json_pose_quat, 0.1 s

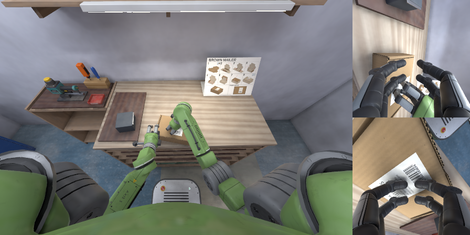R 465 13 75, 17 17 -97, -71 71 0, 11, tips 18 -13 129, 18 14 130, -18 14 131, -18 -14 130. L 412 127 149, 87 0 -50, 50 1 87, 22, tips 19 19 147, 18 -19 147, -18 -18 146, -18 19 147. Base. Head 0 57. Camera 93 2 768, 55 0 -84, 0 -100 0
{"right": {"position": [0.465, 0.013, 0.075], "rotation": [0.112, -0.380, 0.917, 0.045], "gripper": 0.011, "thumb": [0.018, -0.013, 0.129], "index": [0.018, 0.014, 0.130], "middle": [-0.018, 0.014, 0.131], "ring": [-0.018, -0.014, 0.130]}, "left": {"position": [0.412, 0.127, 0.149], "rotation": [0.354, 0.610, 0.615, 0.354], "gripper": 0.022, "thumb": [0.019, 0.019, 0.147], "index": [0.018, -0.019, 0.147], "middle": [-0.018, -0.018, 0.146], "ring": [-0.018, 0.019, 0.147]}, "base": [0.000, 0.000, 0.000], "head": [0.002, 0.995]}

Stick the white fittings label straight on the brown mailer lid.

{"right": {"position": [0.464, 0.012, 0.070], "rotation": [0.112, -0.380, 0.917, 0.047], "gripper": 0.013, "thumb": [0.018, -0.014, 0.132], "index": [0.018, 0.014, 0.131], "ring": [-0.018, -0.014, 0.131]}, "left": {"position": [0.411, 0.126, 0.148], "gripper": 0.021, "ring": [-0.018, 0.020, 0.147]}, "head": [0.001, 0.993]}
